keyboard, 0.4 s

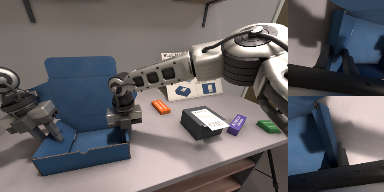R -65 329 326, 0 100 1, 98 -1 22, 9. L -292 290 276, 23 97 6, 95 -24 21, 30. Base. Camera 348, 0 44 90, 100 0 0

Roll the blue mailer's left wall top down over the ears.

R> x3 L> a1 f24 k2 j11 x1
